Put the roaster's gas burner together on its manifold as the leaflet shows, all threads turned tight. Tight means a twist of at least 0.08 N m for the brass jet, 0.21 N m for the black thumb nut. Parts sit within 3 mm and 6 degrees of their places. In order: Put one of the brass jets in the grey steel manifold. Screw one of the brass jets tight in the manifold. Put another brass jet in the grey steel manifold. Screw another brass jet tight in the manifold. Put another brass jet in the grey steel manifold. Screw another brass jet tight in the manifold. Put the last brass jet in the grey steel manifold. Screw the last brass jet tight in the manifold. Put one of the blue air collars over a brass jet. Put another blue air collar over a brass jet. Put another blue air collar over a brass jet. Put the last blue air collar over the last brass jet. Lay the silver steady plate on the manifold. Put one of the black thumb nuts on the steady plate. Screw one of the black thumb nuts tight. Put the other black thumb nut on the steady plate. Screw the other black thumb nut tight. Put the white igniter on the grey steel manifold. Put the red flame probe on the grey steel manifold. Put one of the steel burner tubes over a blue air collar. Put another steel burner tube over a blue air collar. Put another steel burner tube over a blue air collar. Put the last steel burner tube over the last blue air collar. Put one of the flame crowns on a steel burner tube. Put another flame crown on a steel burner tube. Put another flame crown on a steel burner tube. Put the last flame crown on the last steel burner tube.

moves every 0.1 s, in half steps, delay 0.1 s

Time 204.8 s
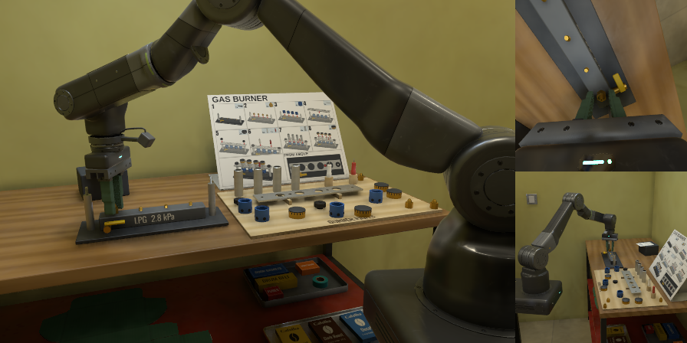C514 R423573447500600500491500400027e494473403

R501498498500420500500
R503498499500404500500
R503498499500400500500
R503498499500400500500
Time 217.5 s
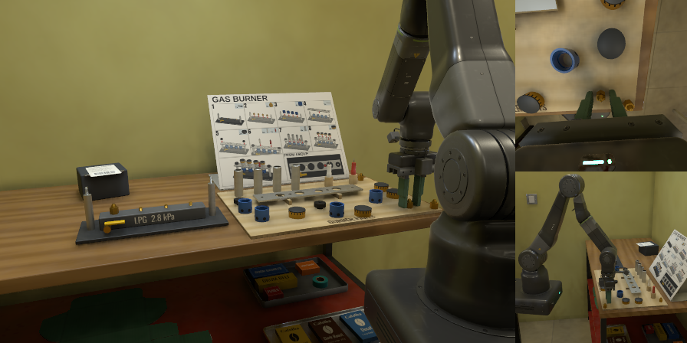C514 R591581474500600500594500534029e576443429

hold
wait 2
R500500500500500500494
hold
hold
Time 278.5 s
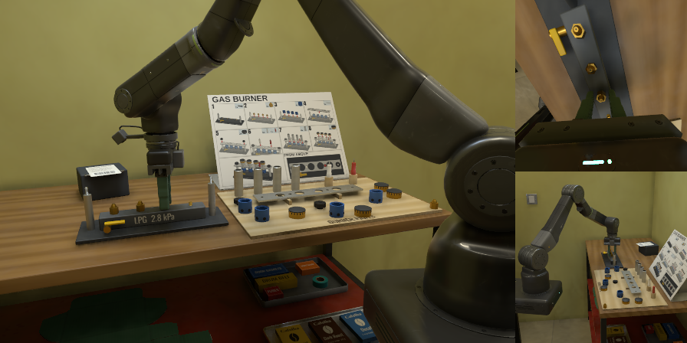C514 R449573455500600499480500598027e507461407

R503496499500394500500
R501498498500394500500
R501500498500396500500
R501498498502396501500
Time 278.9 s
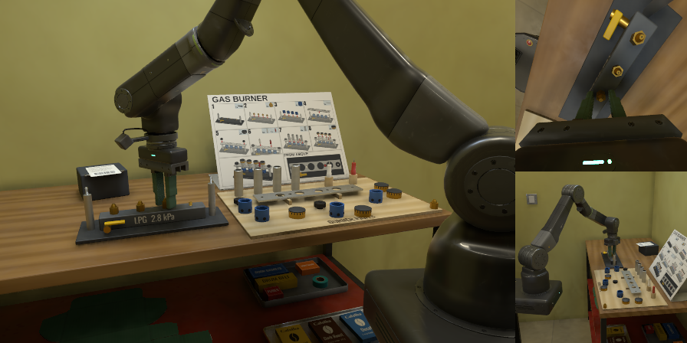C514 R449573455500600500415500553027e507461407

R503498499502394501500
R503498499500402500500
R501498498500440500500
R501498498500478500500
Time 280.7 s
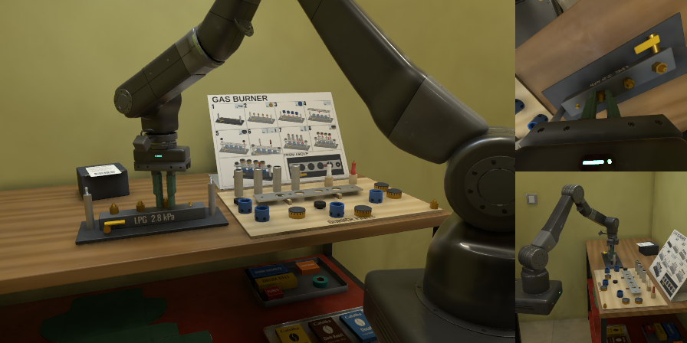C514 R449573455500600500402500520015e507461407

R501498498500602500500
R501498498500602500500
R501498498500602500500
R501498498500602500500
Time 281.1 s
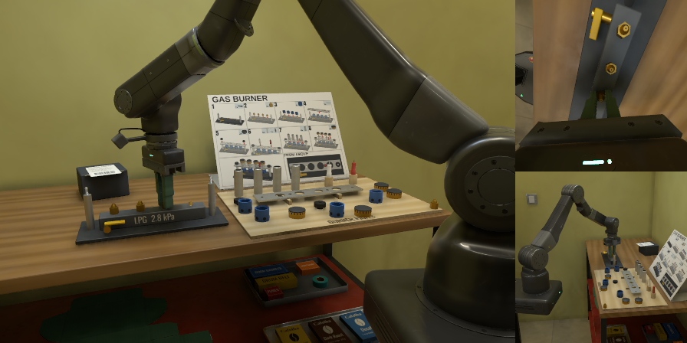C514 R449573455500600500444500583015e507461407

R501498498500602500500
R501498498500602500500
R501498498500602500500
R501498498500602500500
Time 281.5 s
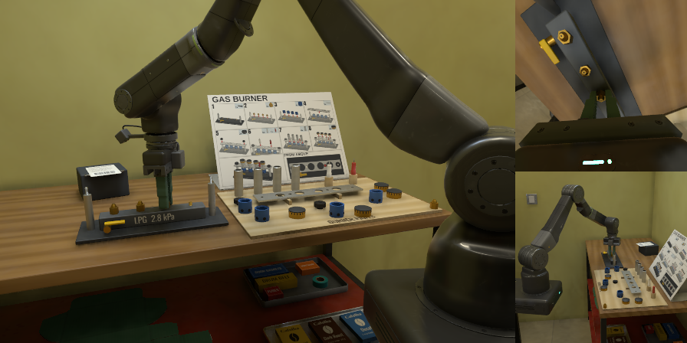C514 R449573455500600500519500598015e507461407

R501498498500602500500
R501498498500602500500
R501498498500602500500
R501498498500602500500
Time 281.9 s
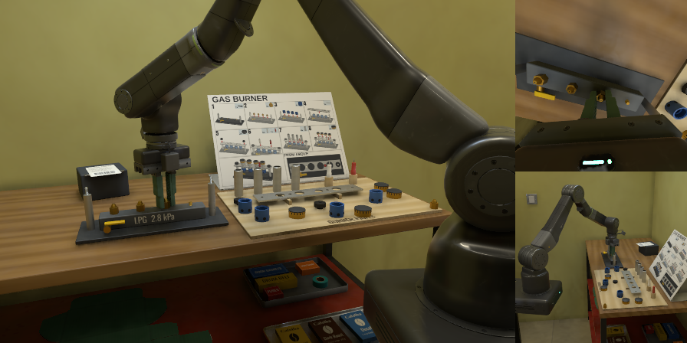C514 R449573455500600500587500548015e507461407

R501498498500600500500
R501498498500600500500
R501498498500602500500
R501498498500602500500
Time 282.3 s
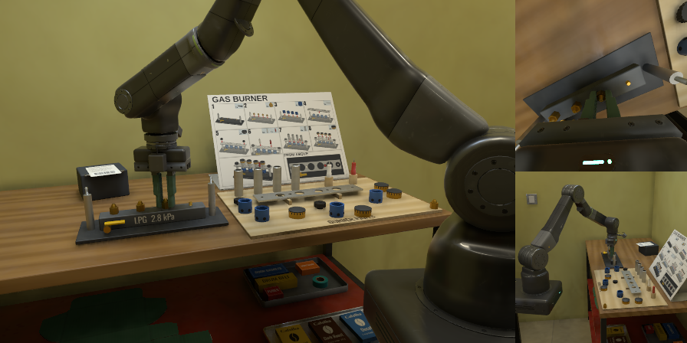C514 R449573455500600500599500483015e507461407

R501498498500598500500
R501498498500574500500
R501498498500548500500
R501498498500538500500
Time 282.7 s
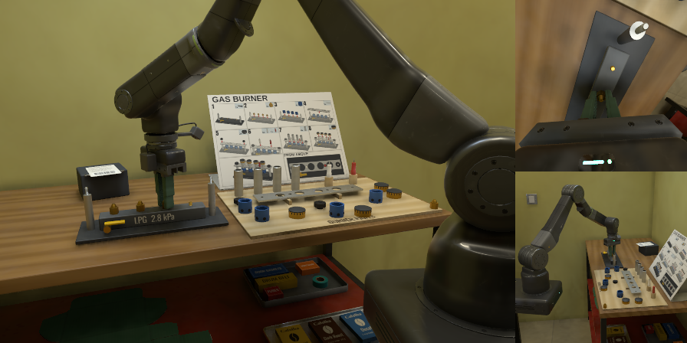C514 R449573455500600500566500425015e507461407

R501498498500536500500
R501498498500536500500
R503498499500534500500
R503498499500522500500
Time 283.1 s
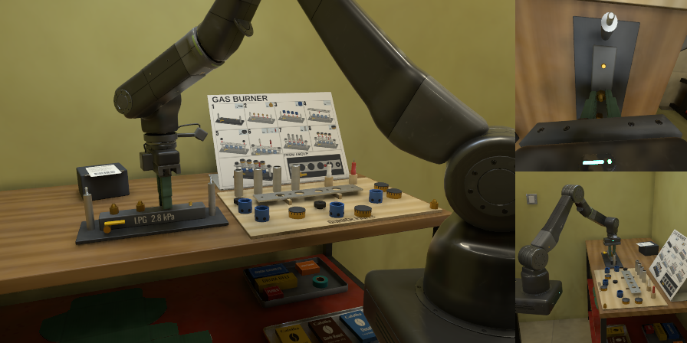C514 R448573455500600500540500408016e507461407

hold
hold
R503498499500502500510
hold
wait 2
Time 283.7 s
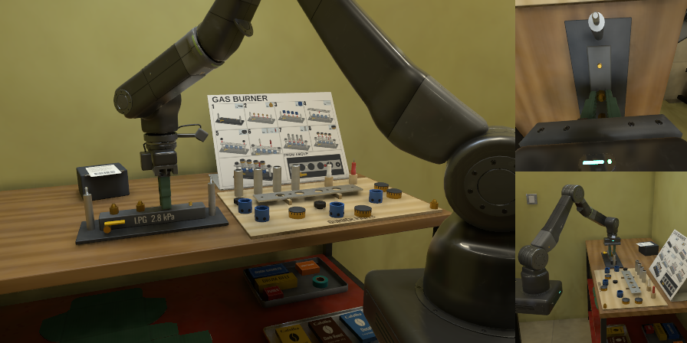C514 R449573455500600500535500406016e507461407

hold
hold
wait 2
R504478498
R509458496502498501500
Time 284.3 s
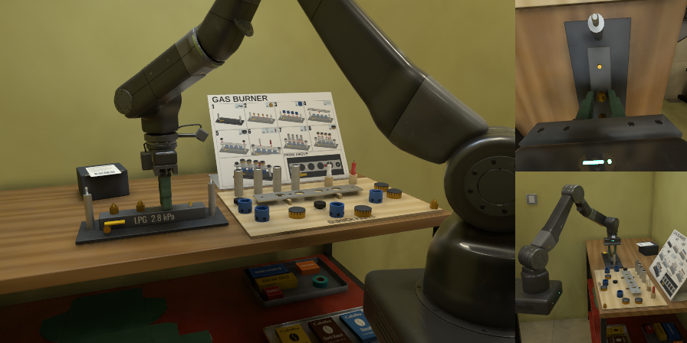C514 R449573455500600500534500406026e508460407

R526450493502494501500
R542454489500492500500
R565466484500488500500
R585478478500482500500
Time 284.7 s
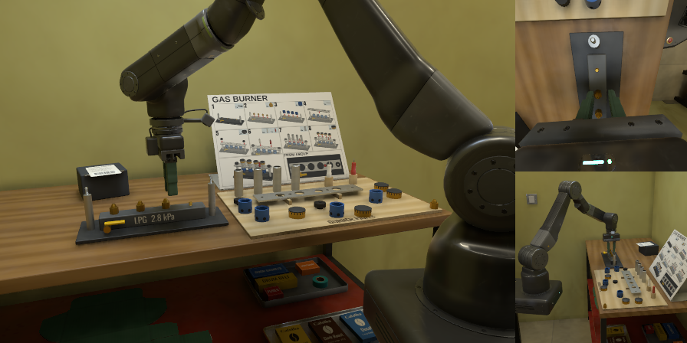C514 R454564454500600500537501407026e514454405

R599490475500480500500
R605498477500478500503
R606500479498478499500
R604500481499478497500
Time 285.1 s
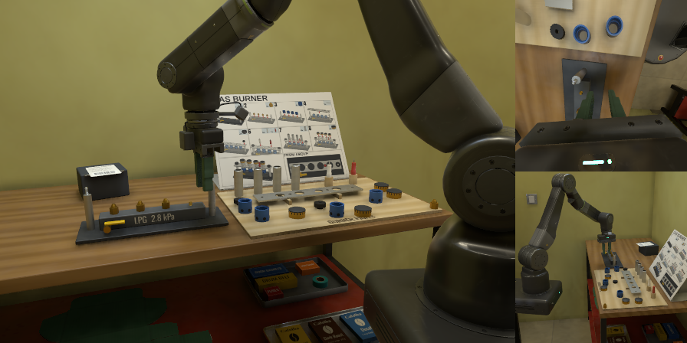C514 R474562449499600501551501414026e527444400

R606502487501478498500
R607502492500478500500
R607500499500478500500
R606500505501478498500
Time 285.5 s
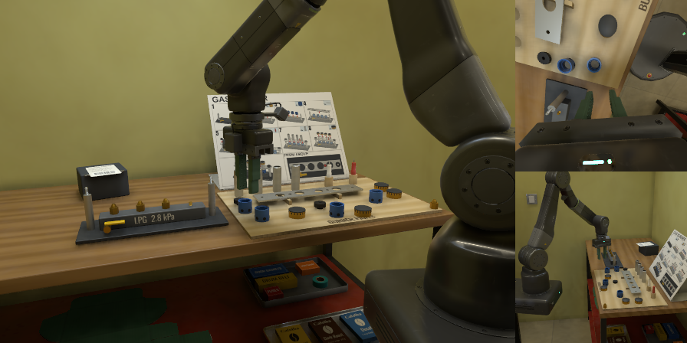C514 R497562447499600500565501424029e540437398

R607502511499478497500
R607502514498478499500
R605500517500478500500
R604500519501478498500
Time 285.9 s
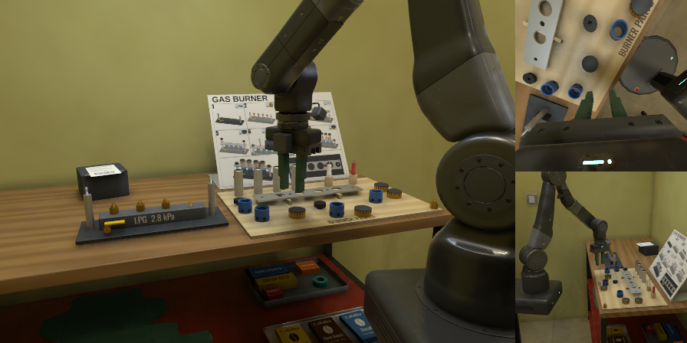C514 R521563449499600500577500436029e551433397

R604500523501478498500
R603500528501480498500
R603502528501480498500
R602502529501478498500
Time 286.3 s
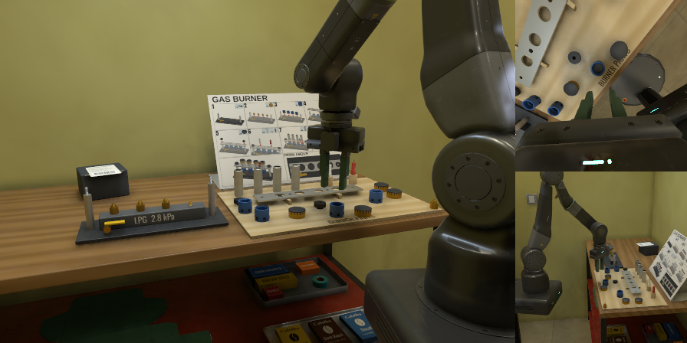C514 R543563454499600500586501449029e560432398

R603500532501478498500
R603500532501478498500
R601500531499478497500
R601500531499480497500
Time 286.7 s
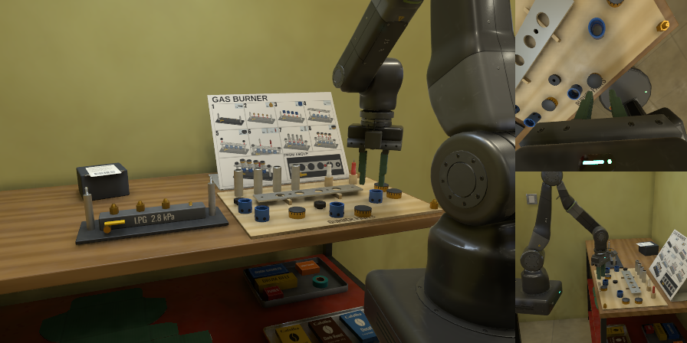C514 R566563460499600500594501465029e567432403

R602502534501480498500
R602502534501478498500
R597508531501480498500
R587514527501482498500
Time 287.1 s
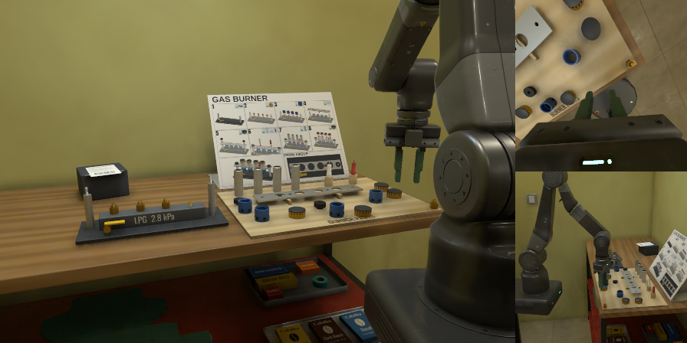C514 R588564467499600500598501480029e575434409

R570522523499484497500
R553530517499488497500
R530532509
R511528505
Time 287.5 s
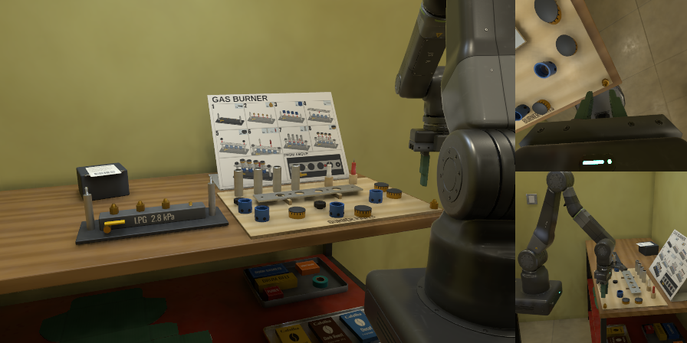C514 R604569472499600500600501492029e582438418

R502516501
hold
hold
hold
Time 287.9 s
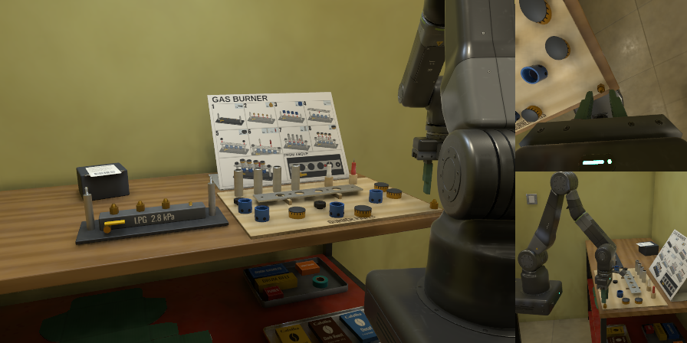C514 R605573473500600500600500493029e583440422

hold
hold
hold
R499500497
hold
hold
R498498499
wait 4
R501518498500496500500
R501536498
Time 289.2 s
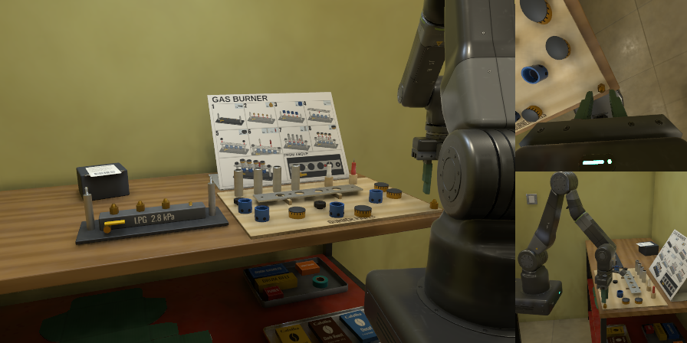C514 R605573473500600500600500493029e583440422

R500540500500498500500
R498530499
R499516497
hold
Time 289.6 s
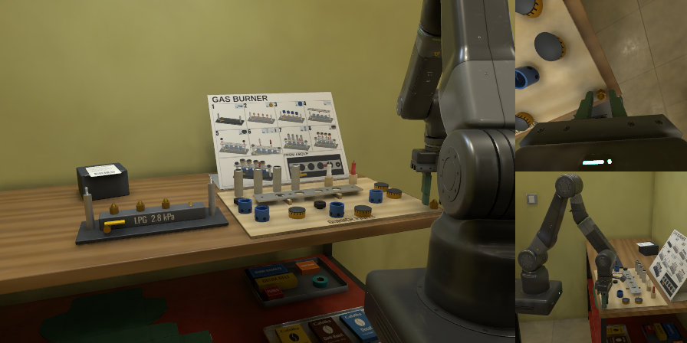C514 R605581473500600500600500495029e584444429

hold
R499500497502500501480
hold
hold
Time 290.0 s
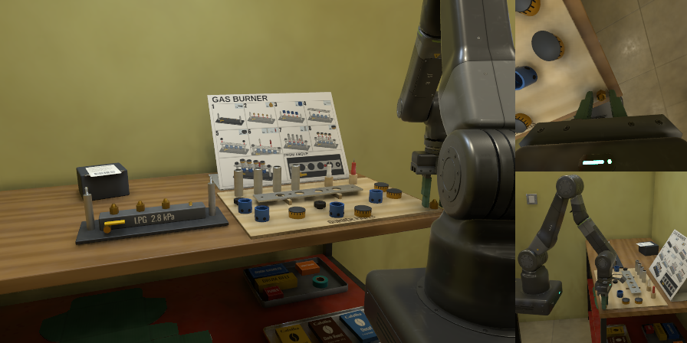C514 R605581473500600500600500495029e584444429

hold
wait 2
R500498500500500500494
hold
hold
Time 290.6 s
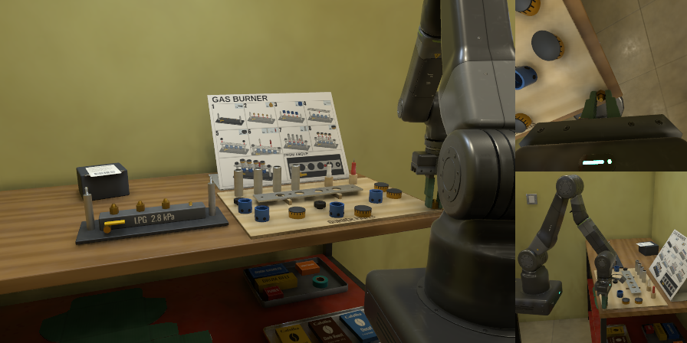C514 R605581473500600500600501495015e584444429

R499498497
hold
R499496497
R499482497
R497466498500498500500
R482462498500492500500
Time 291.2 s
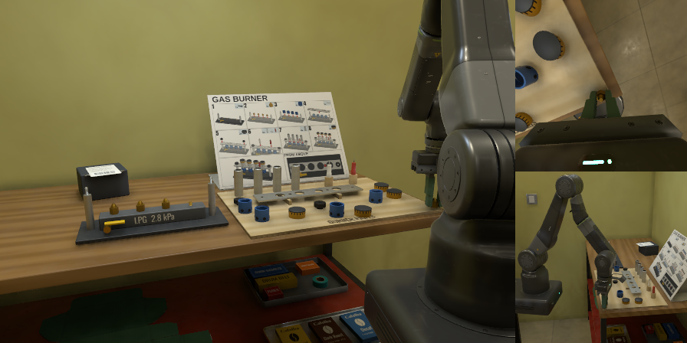C514 R605579473499600500600501495015e583442426

R463466495498486499500
R439472492498478499500
R418476491500470500500
R407478490502464501500
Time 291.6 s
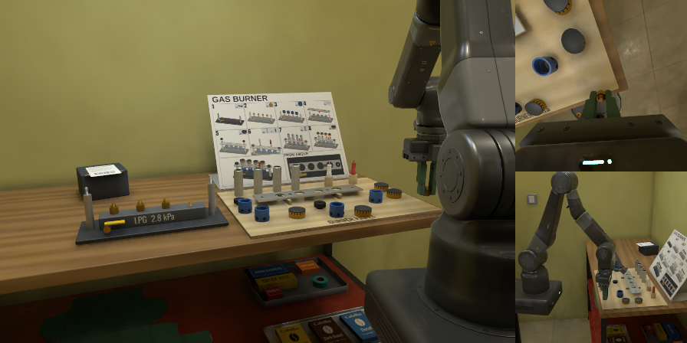C514 R597572472500600500600500505015e579439421

R403480488502462501500
R403482488500462500500
R402482490499462502500
R402482490499462502500
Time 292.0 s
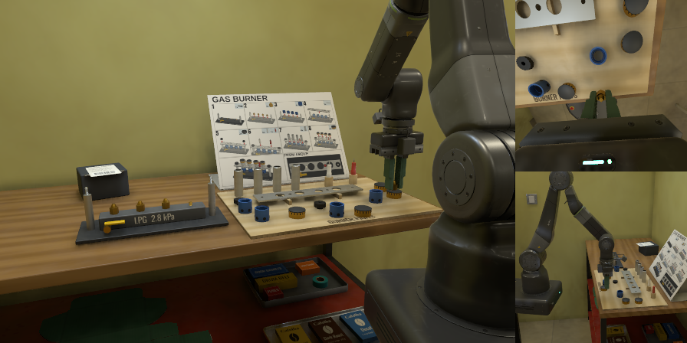C514 R576568470501600500594499533015e569436414

R402482490499462502500
R402482490501462503500
R401482492501462503500
R402482490500462500500
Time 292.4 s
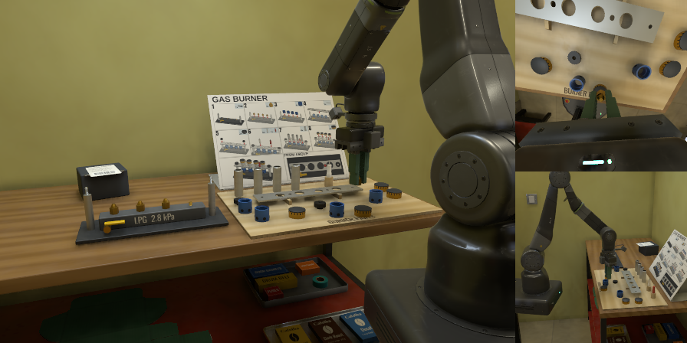C514 R552564468500600500579500561015e560435408

R402482490500462500500
R402482490499462502500
R404482491499462502500
R404482491499462502500
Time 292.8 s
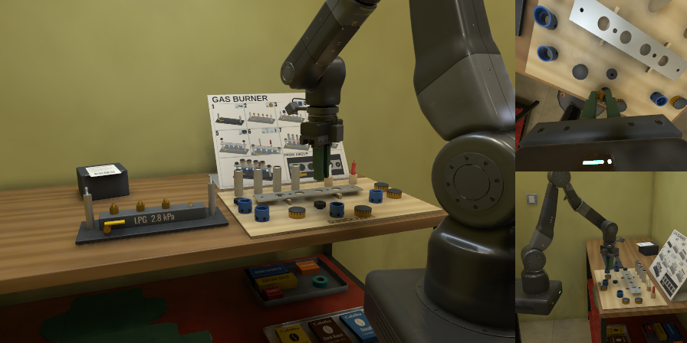C514 R530560465501600500558500582015e552435405

R404482491501462503500
R404484491501464503500
R402482490500464500500
R402482490500462500500
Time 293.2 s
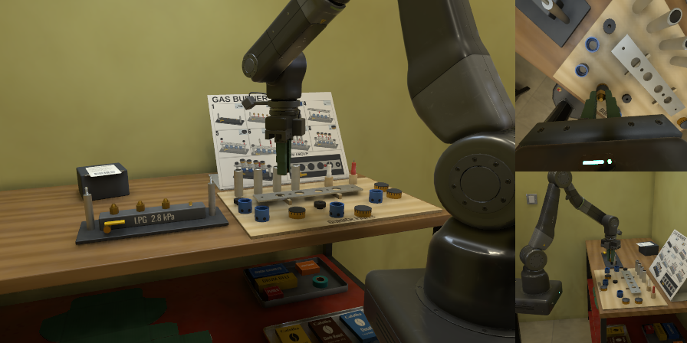C514 R512557464500600500536500593015e546437404

R404482491499462502500
R406482492499462502500
R407482490499462502500
R408486489502464501500
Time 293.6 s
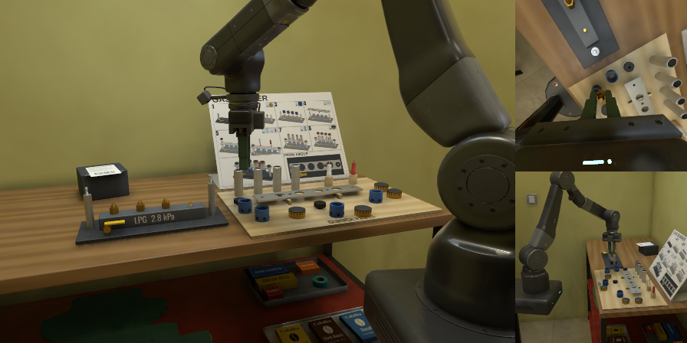C514 R487553462501600500504500600015e534441404

R409490490502466501500
R418504491499468502500
R431518494499472502500
R449534494500480500500
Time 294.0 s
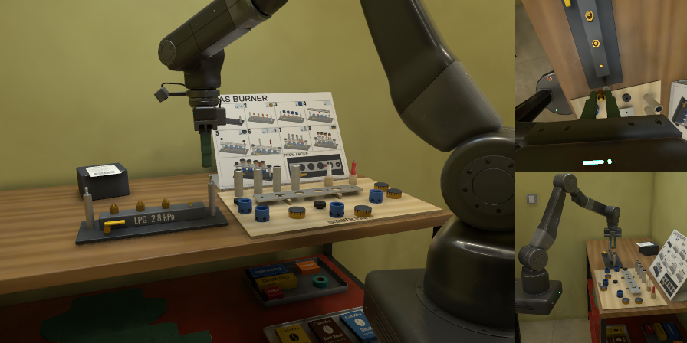C514 R470552460500600500481500598015e526445404

R467544496500486500500
R485544498
R496534500501498503500
R501518498
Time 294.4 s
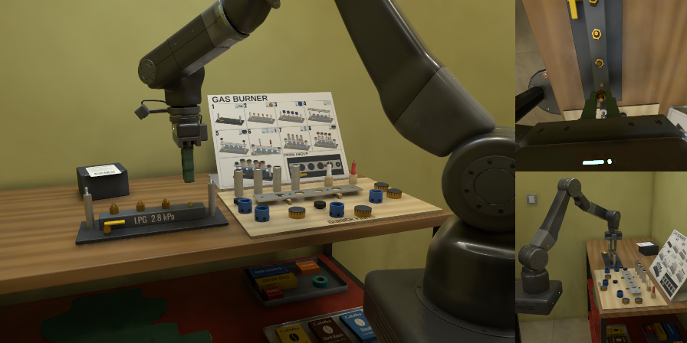C514 R461561459501600500470500595015e518451407

hold
hold
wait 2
R503498499
R506496499
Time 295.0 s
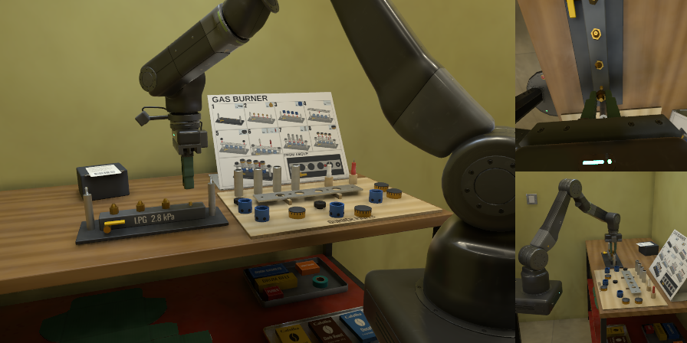C514 R461563459500600500469500595015e517452407

hold
R503498499
hold
hold
hold
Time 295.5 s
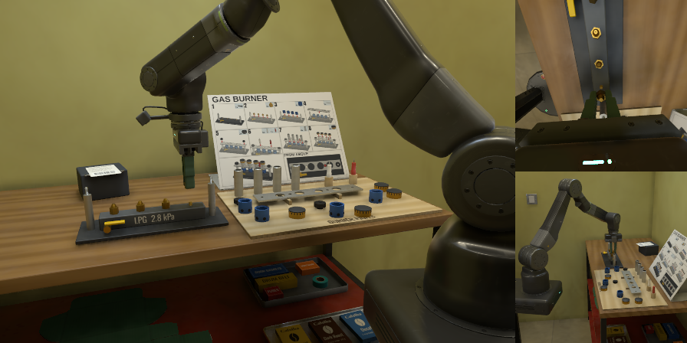C514 R461563459500600500469500595015e518452407

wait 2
R503512499
R504528500
R504534500
R503532499
R501524498
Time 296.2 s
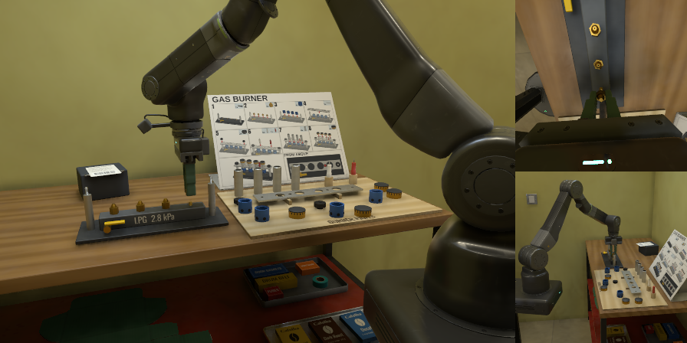C514 R462568460500600500469500595015e516454408

R501516498
hold
R503502499
hold
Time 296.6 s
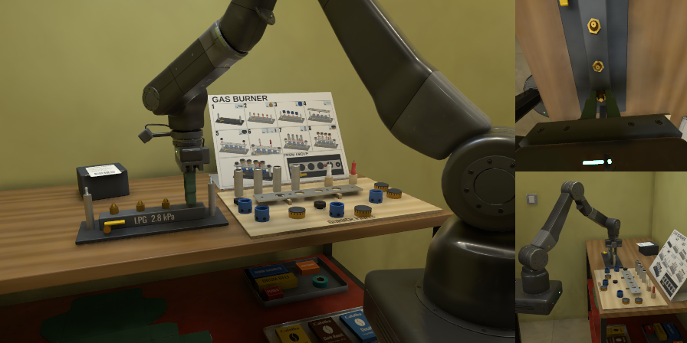C514 R462572460500600500469500595015e514456409

hold
R503500499500542500500
R501500498500582500500
R501500498500596500500
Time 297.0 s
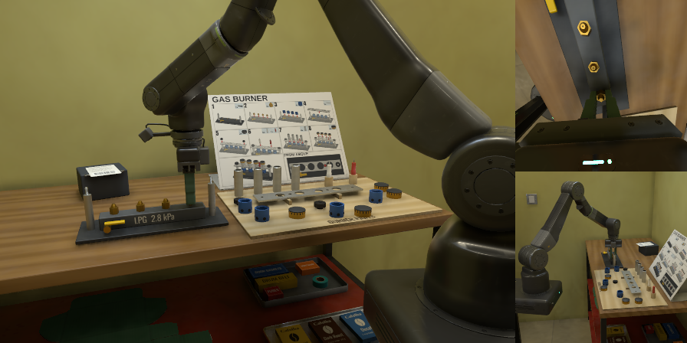C514 R462572460500600500500500600015e514456409

R501500498500598500500
R501500498500598500500
R501500498500598500500
R501500498500598500500
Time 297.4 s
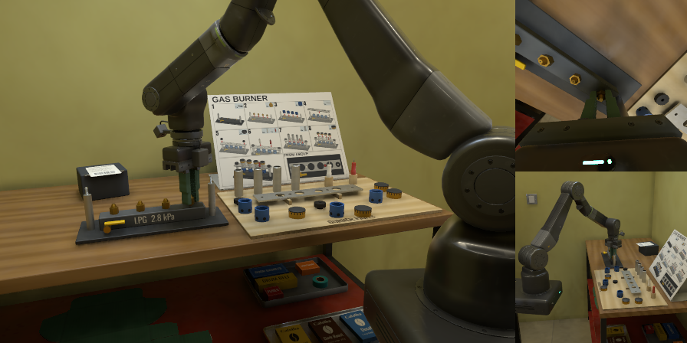C514 R462572459500600500568500573015e514456409

R503500499500598500500
R503500499500596500500
R503500499500596500500
R503500499500598500500
